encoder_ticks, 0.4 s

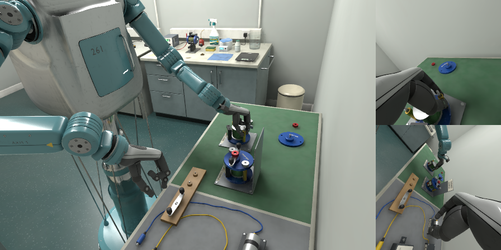R joints 33 64 -50 104 73 -40 -43, 459 -303 210, 31 -14 -94, 42 91 0, 12, tips 15 28 124, 15 65 126, 7 44 74. L joints 30 13 -45 65 -14 -64 108, 550 199 66, 30 -17 -94, -58 -82 -3, 3, tips 16 -32 124, 16 -54 125, 6 -45 63. Torso joints 492. Base. Camera 749 -643 656, -41 74 -53, 90 43 -9
2428,2780,1474,3229,2876,1593,1561,12,15,28,124,15,65,126,7,44,74,2384,2196,1535,2787,1889,1316,3278,3,16,-32,124,16,-54,125,6,-45,63,492,0,0,2048

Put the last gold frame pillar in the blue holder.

2428,2780,1474,3229,2876,1593,1561,12,15,28,124,15,65,126,7,43,73,2383,2200,1538,2804,1893,1303,3270,4,16,-30,124,16,-55,125,6,-45,63,492,0,0,2048
